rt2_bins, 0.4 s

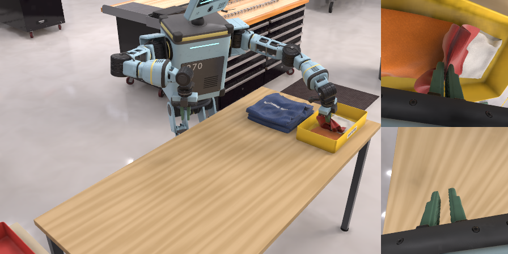R 451 -261 246, -1 0 -100, 52 86 -1, 16. L 558 518 94, -14 34 -93, -37 85 37, 5. Base. Camera 1933 -871 1138, -79 34 -51, 41 91 -2

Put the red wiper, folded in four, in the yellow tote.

0 128 128 128 128 128 128 218 138 105 114 111 121 128 239 128 128 128
